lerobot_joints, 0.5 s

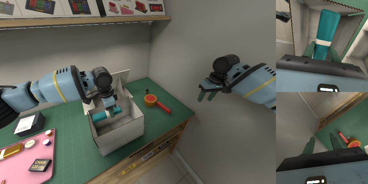R joints 85 53 -58 83 76 -104 21, 530 -401 244, 3 0 -100, -8 100 0, 50. L joints 103 28 -91 92 89 -89 -1, 497 117 212, 0 -1 -100, 90 43 -1, 45. Torso joints 491. Base. Camera 135 -6 626, 78 -4 -62, -6 -100 0
{"right_j1.pos": 85.4, "right_j2.pos": 52.8, "right_j3.pos": -57.8, "right_j4.pos": 83.5, "right_j5.pos": 75.6, "right_j6.pos": -103.9, "right_j7.pos": 21.0, "right_grip.pos": 45, "left_j1.pos": 102.7, "left_j2.pos": 28.0, "left_j3.pos": -90.5, "left_j4.pos": 91.7, "left_j5.pos": 89.2, "left_j6.pos": -88.7, "left_j7.pos": -0.8, "left_grip.pos": 41, "t1.pos": 490.9, "forward.pos": 0.0, "left.pos": 0.0, "turn_left.pos": 0.0}

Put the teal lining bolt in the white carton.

{"right_j1.pos": 85.4, "right_j2.pos": 52.8, "right_j3.pos": -57.8, "right_j4.pos": 83.5, "right_j5.pos": 75.6, "right_j6.pos": -103.9, "right_j7.pos": 21.1, "right_grip.pos": 45, "left_j1.pos": 91.7, "left_j2.pos": 25.4, "left_j3.pos": -96.3, "left_j4.pos": 85.8, "left_j5.pos": 79.8, "left_j6.pos": -77.2, "left_j7.pos": -2.5, "left_grip.pos": 32, "t1.pos": 490.7, "forward.pos": 0.0, "left.pos": 0.1, "turn_left.pos": 0.0}
